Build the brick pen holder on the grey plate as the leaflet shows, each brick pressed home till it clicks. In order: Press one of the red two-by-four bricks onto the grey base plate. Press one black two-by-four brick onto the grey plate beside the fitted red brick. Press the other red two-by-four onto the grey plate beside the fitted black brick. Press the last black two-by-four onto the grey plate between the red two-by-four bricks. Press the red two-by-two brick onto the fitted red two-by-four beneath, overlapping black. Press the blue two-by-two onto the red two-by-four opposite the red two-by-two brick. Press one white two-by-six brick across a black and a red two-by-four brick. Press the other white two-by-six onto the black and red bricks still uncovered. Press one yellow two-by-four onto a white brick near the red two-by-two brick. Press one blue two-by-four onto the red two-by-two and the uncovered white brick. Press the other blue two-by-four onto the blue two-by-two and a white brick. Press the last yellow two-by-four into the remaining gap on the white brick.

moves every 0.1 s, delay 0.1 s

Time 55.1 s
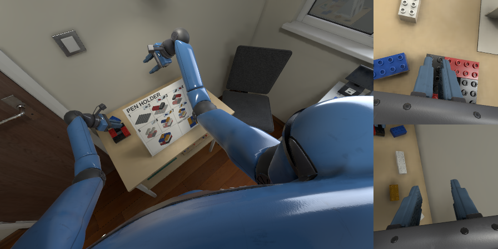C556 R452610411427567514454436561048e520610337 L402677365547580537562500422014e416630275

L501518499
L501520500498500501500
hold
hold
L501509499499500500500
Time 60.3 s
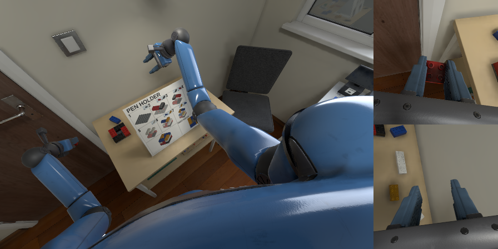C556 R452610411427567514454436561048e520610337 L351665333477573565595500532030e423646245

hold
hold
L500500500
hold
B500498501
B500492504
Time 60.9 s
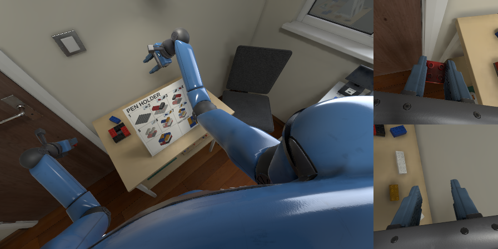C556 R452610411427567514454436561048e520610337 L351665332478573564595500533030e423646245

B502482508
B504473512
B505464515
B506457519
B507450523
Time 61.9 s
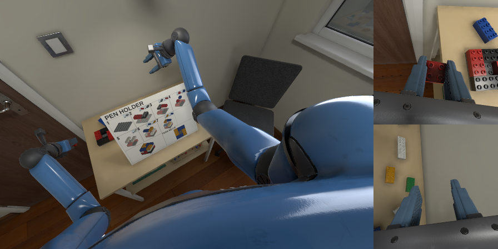C556 R452610411427567515454436561048e518610335 L351665332478573564595500533030e420646245

B511433531
B511434530
B510436529
B509440527
B508444526
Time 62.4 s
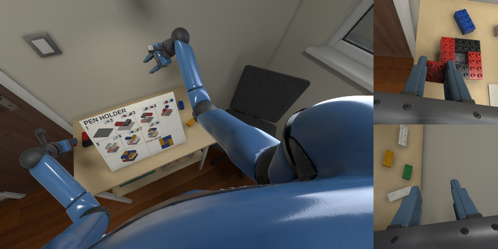C557 R452610410427567514454436561048e518610335 L351665332478573564595500533030e420646244

B507450523
B506457520
B505465516
B504472513
B503481509
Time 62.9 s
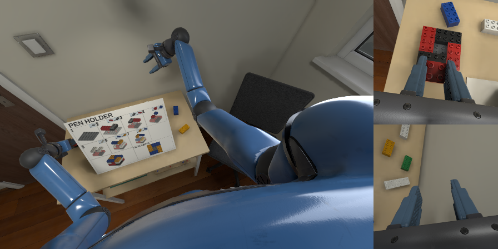C557 R452610410427567514454436561048e518610335 L351665332477573564595500533030e421646245

B501490505
hold
hold
hold
hold
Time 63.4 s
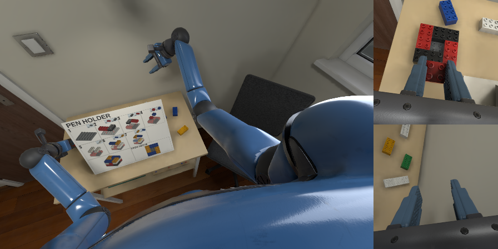C556 R452610411427567514454436561048e520610337 L351665332478573564595500533030e423646246

hold
hold
hold
hold
hold
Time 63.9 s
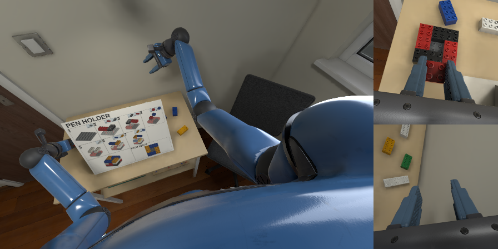C557 R452610411427567514454436561048e520610337 L351665332478573564595500533030e422646245

L488504514
L476509528
L471511533
L473511530
L483508519
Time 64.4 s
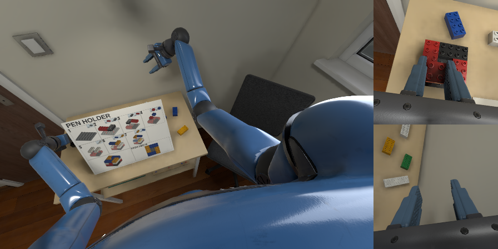C557 R452610410427567515454436561048e520610336 L341669343478573564595500532030e415641252

L494505506
L500503500
L501500499
hold
hold
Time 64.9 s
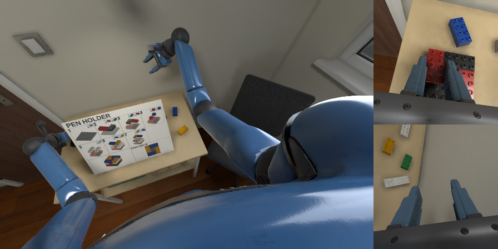C556 R452610411427567515454436561048e520610337 L338672347478573564595500533030e411638257

hold
hold
L500499500
L499499501
hold
hold
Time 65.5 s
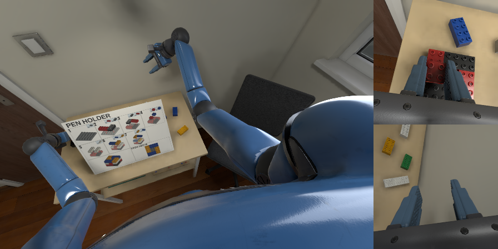C556 R452610411427567514454436561048e520610337 L338672347478573564595500533030e411638257

hold
L501503500500501500500
L501507500
L501507499
L501506499
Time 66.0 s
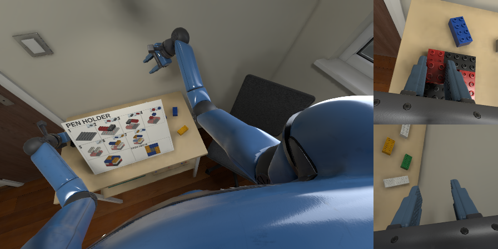C556 R452610411427567514454436561048e520610337 L338673347478573564595500532030e411638257

L500509500
L500513500499500499500
L500515500498500499500
L500514500
L500515500
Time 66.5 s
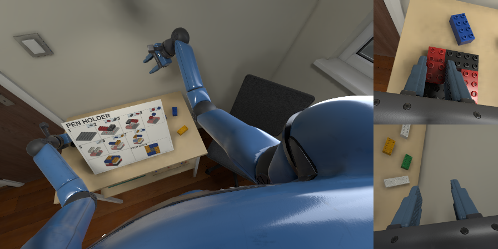C556 R452610411427566515454436561048e519610337 L337675348478573565595500532030e410638257

hold
hold
L500507499499500499500
L500501499500501500511
L501500500
hold
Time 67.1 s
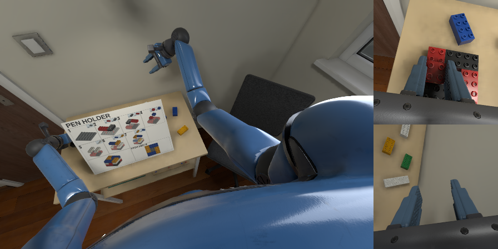C557 R452611410427567514454436561048e520610336 L338675347478573565595500531030e411638256

L501499500
L500496499
R501502498496499498500 L500487499
R502509495492498495500 L501476498500500499507
R504526490489498494500 L507466489497503498500
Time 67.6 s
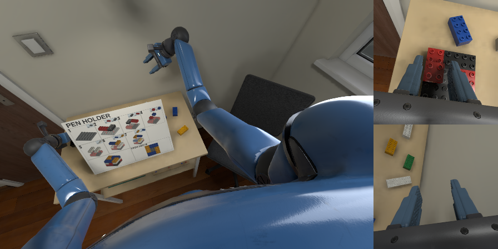C556 R452611410428569511452440563048e519609337 L339671347479573565595500531047e411638256

R506544484487499494500 L514462478494505498500
R508551481487499495500 L519464469494506499500
R508552480487499495500 L521468465496505501500
R508552479487500495500 L521470463500502504500
R508551478487500495500 L522471463503501506500
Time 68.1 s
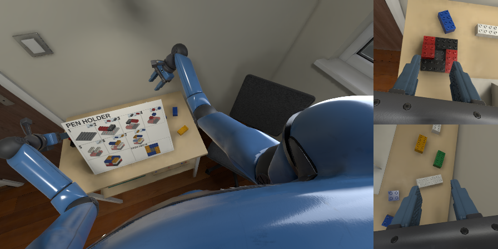C556 R456636401436576492445462574048e520613335 L347652332483577561597502524048e412640253

R508551477486500494500 L525472463504500507500
R509550476486501494500 L528473466503500507500
R509549475485501494500 L534476471502502506500
R509547476485501494500 L539478476501505506500
R507538481489501495500 L545481483499508504500
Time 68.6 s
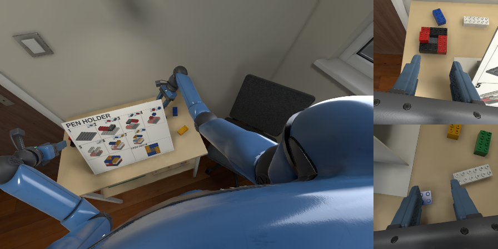C556 R460664388444578471443489582048e522619330 L363638314475571566597513523048e425648241

R505528487493501497500 L547485489498509503500
R502516493496501498500 L541489493498509502500
R501505498 L531492495498507501500
L516495497499504501500
L505499499
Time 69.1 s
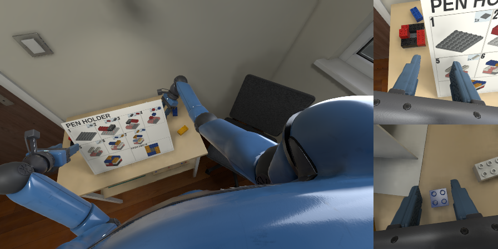C556 R462674383447577464444500583048e522620330 L383631309480572567598519509048e433650237

hold
hold
R500507500
R500514501
R500517501
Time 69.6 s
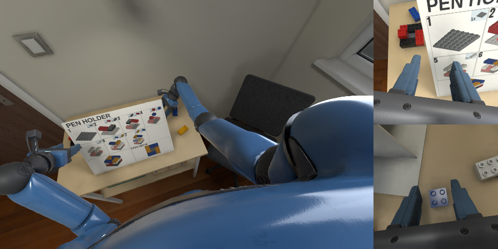C556 R462676383447577464444500583048e522619330 L383631309481572567598519508048e434650237

R501516500
R501510500
hold
hold
R500499500500500500460
R500500500500500500460
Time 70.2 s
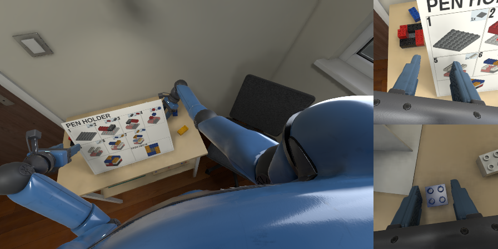C556 R462682383447577464444500583048e521617332 L383631309481572567598519508048e434650237

R500500500500500500460
hold
R500499499500500500463
hold
R500498500
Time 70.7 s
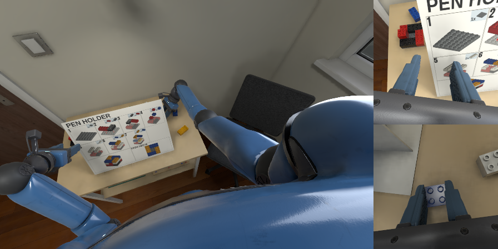C556 R462682383447577464444500583030e521617332 L383631309481572567598519508048e434650236

R499488502501501501500
R498479503502502503500
R497483506505505507500
R495491509508509510500
R496497511509511512500
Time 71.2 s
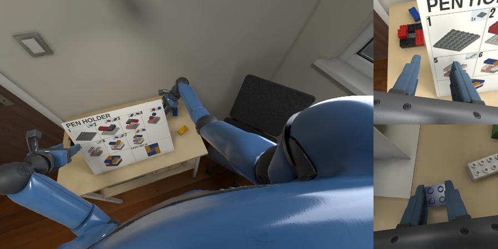C556 R461675386440575472449491586030e523622328 L383631309481572567598519508048e434650237

R497498512508511513500
R500498512508512513500
R502498512508513512500
R504497513507513512500
R506496513506513512500
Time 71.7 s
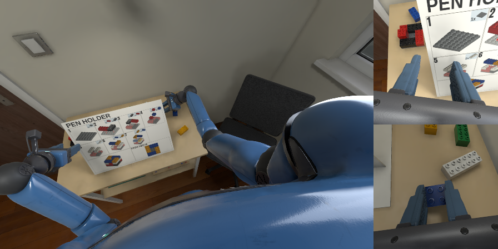C557 R461674392421561499474469591030e530633318 L383631309481572567598519508048e434650236

R506494513506514511500
R505492514506514511500
R505489515506514512500
R505486515506514512500
R504484514505514512500
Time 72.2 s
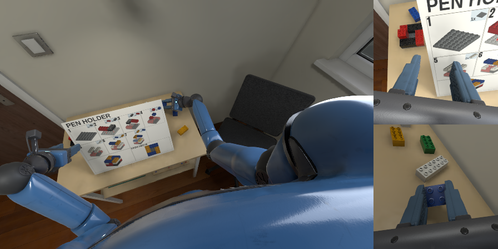C556 R464669400413541526507456590030e535640308 L383631309481572567598519508048e434650236

R504482514505514512500
R504481513505514512500
R505479513505514512500
R506479512504514512500
R506479511503514512500
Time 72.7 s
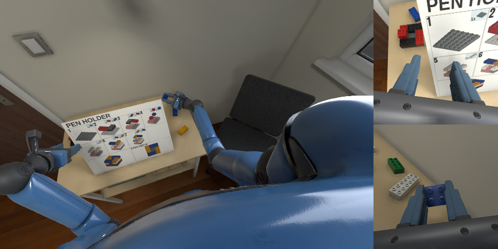C556 R466659408417518552540454579030e537644301 L383631309481572567598519508048e434650237

R506479510503514512500
R507479510502514513500
R508480509501514513500
R508481508501514512500
R509483507501515510500
